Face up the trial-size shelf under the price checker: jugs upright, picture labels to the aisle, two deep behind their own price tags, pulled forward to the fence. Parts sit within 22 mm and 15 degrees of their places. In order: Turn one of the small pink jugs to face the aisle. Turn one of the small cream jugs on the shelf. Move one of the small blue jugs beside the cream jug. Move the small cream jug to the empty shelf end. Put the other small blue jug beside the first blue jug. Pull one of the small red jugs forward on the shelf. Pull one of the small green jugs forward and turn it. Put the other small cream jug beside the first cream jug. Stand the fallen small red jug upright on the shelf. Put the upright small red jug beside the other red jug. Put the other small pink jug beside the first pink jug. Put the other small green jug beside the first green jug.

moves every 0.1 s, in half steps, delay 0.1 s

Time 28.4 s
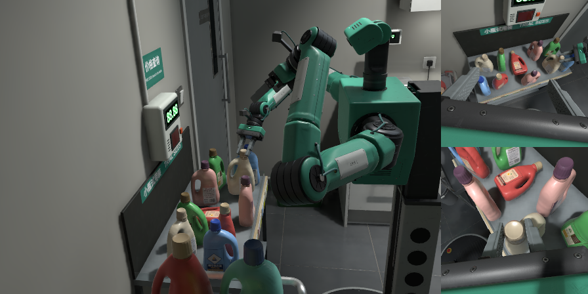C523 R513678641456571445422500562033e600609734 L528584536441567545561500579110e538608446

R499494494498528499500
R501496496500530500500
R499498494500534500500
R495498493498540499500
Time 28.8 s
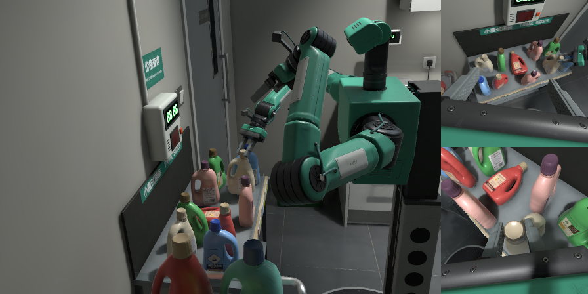C523 R512678641447571454434500575033e599611734 L528584537441567545561500579110e538608445

R489500488497548500500
R483500486499554502500
R478498479499556502500
R475498477498558499500e400516451
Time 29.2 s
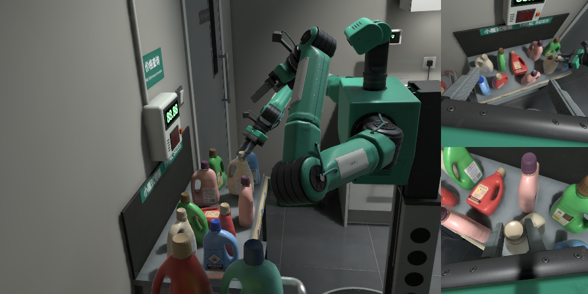C523 R509679638433571477468500595033e586618729 L528584536441567545561500579110e538608445

R475498474498558499500e392516436
R475498474500558500500e389510423
R475502474500558500500e392502415
R475502474500558500500e398502407
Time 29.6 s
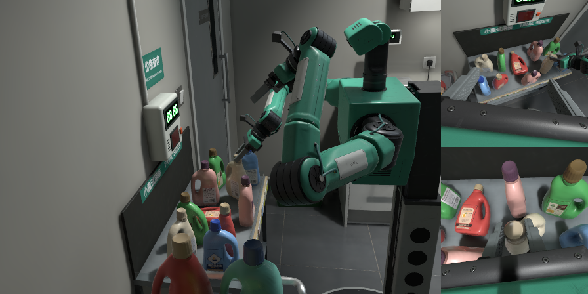C523 R503679633430571506509500600033e564620715 L528584536441567545561500579110e538608446

R478504474500554500500e413510414
R482506475500546500500
R484510479502536501500
R490514481502528501500
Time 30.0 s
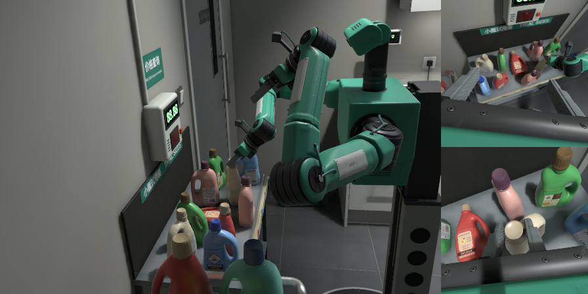C523 R498681628437571531544500590033e549623699 L528584536441567545561500579110e538608446

R496518489500516500500
R501518496
R504514501
hold
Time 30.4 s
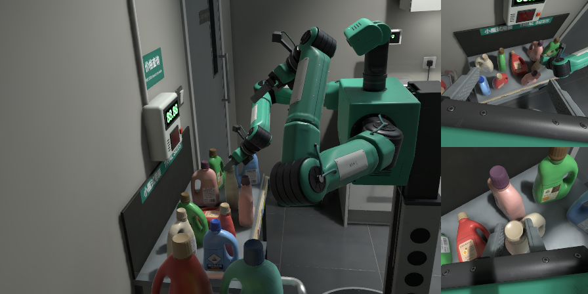C523 R496684625439570538553500585033e546626694 L529584536441567546561500579110e538608446

hold
hold
R502498501498500499500
hold
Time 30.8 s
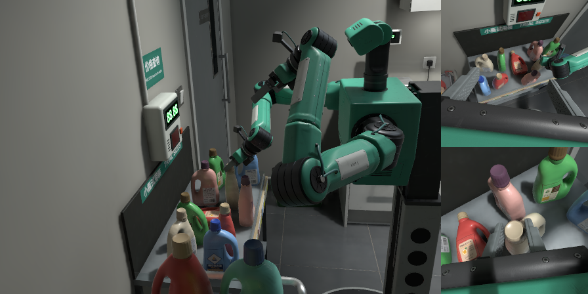C523 R497684625439570538553500585033e546626694 L529584536441567546561500579110e538608446

hold
R503498503499498502500
hold
R503494500498500499500
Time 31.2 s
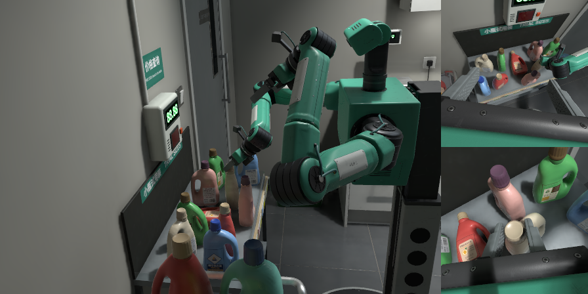C523 R496684625439570538553500585033e546626694 L528584536441567546561500579110e538608446

R503494500
hold
hold
hold
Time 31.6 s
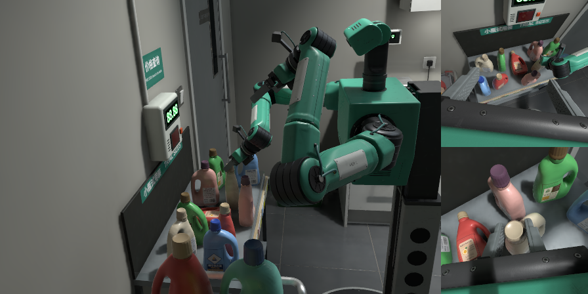C523 R496683625440571538553500585033e546626694 L528584536441567546561500579110e538608446

hold
hold
hold
R503498500500500500514
hold
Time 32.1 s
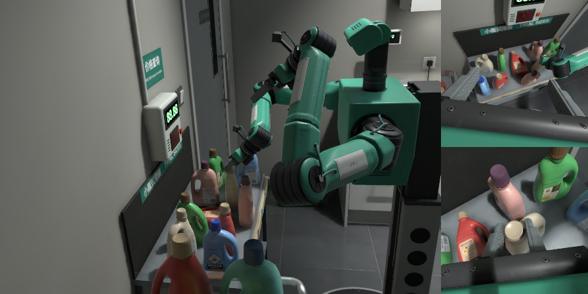C523 R496683625440571537553500585033e546626694 L528584536441567546561500579110e538608446

hold
hold
R503498503
R506488502
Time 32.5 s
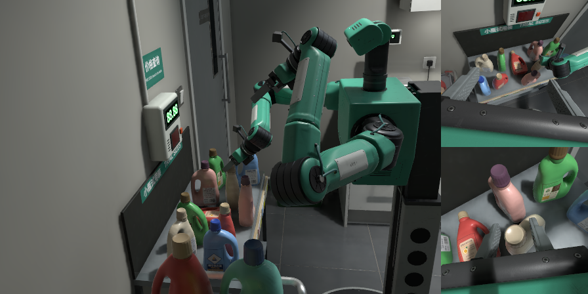C523 R497683625440571537553500585047e546626694 L528584536441567546561500579110e538608446

R512474502
R518460507500486500500
R524452518500468500500
R526460532500454500500
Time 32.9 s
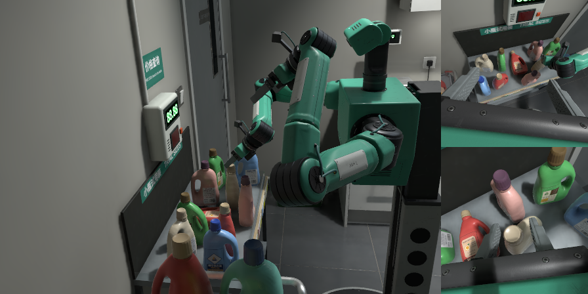C523 R499676626437571531544500590047e550621700 L528584536441567546561500579110e538608446

R527474543498446499521e591474600
R525484552498440499500e613478605
R525488555498440499500e630484606
R529490558498440499500e644488597
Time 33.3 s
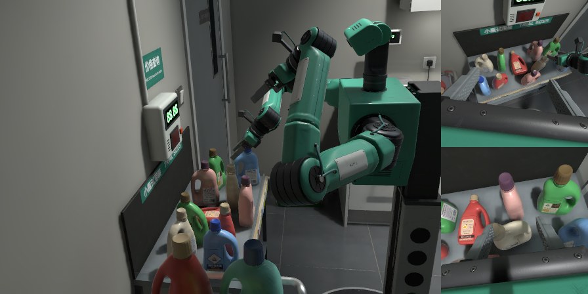C523 R504672636431572503504499600068e572616721 L528584536441567546561500579110e538608446

R532492561498442499500e649492583
R530490561498446499500
R528492560500452500500
R525494552500456500500
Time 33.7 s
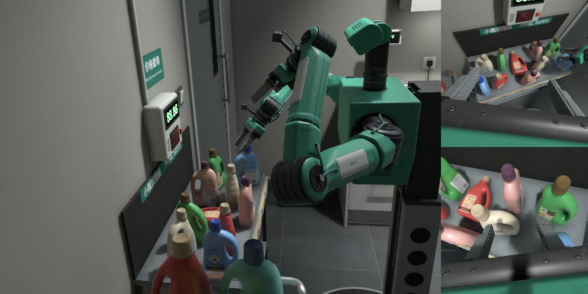C523 R510671648436573477466500594068e601615735 L529584536441567546561500579110e538608445

R523496548500460500500
R518498544500464500500
R518500541501466498500
R516500537501466498500
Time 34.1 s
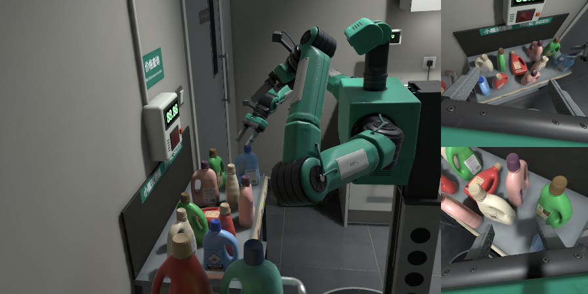C523 R514671658445574461443500582068e616616738 L528584536441567546561500579110e538608446

R516500537503466500500
R518502538502462501500
R518502541500460500500
R518502544501458498500
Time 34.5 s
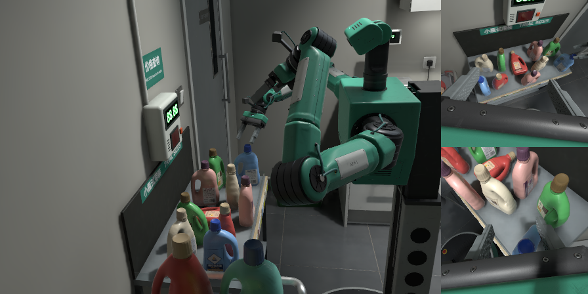C523 R517672667457574449423500564068e623618739 L528584536441567545561500579110e538608446

R518502547503456500500
R520500545502458501500
R519502542502460501500
R517500535502468501500
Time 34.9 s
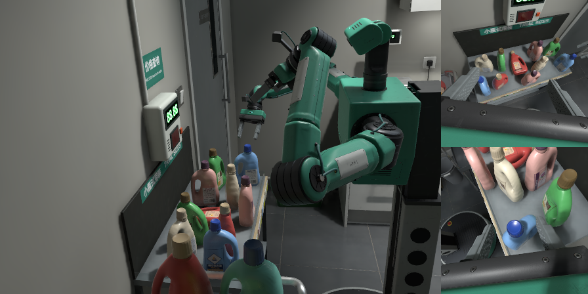C523 R521673676474575439408500539068e624619739 L528584537441567545561500579110e538608446

R515500528502474501500e490494499 Le500502500
R511500515501486498500
R505498504501494498500
hold
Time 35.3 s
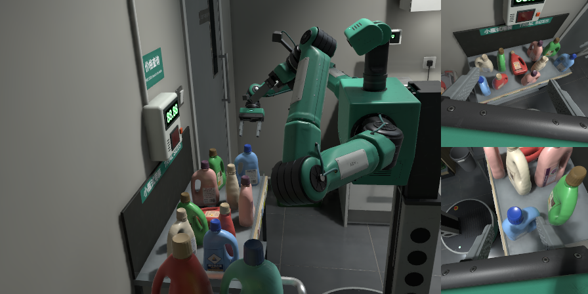C523 R523673680482575437404500528068e623618739 L528584537441567545561500579110e538608445

hold
R497518485
R492536470500502500490
R489546460
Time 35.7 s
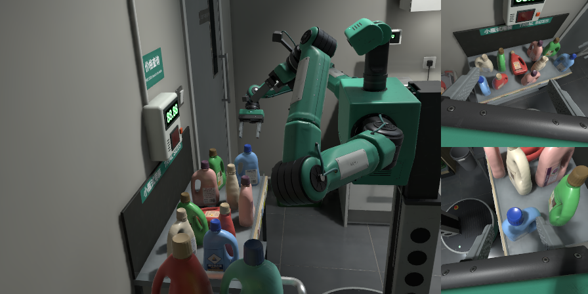C523 R522677677482575437404500528058e620619739 L529584537441567545561500579110e538608446

R489544460
R493536465
R495524475
R499510486
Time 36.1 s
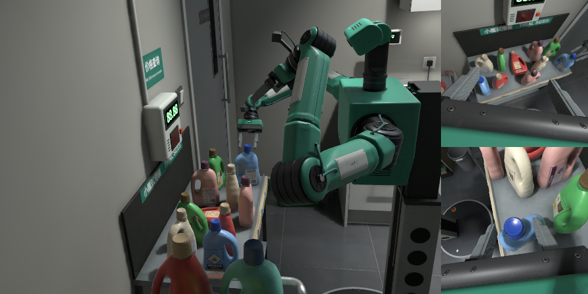C523 R520684671482575437404500528058e616620738 L528584536441567545561500579110e538608446

hold
hold
R502498501502500501460
R500498500500500500460
